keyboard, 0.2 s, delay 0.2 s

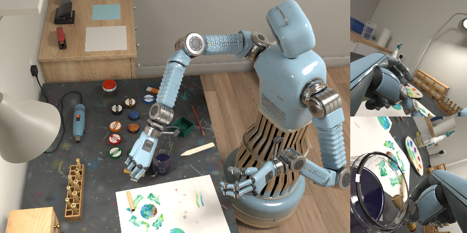R -109 1170 781, -43 90 13, -19 5 -98, 0, tips 18 72 127, 17 101 128, 7 66 78, -10 63 62, -21 62 54. L 217 1056 692, -89 31 34, 41 23 88, 75, tips 16 -43 128, 26 -135 127, 6 -135 127, -9 -63 71, -21 -61 63. Camera 1216, 3 74 67, 100 -4 0

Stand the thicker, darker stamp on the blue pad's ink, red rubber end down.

R> r6 w4 k1 l1 L> x1
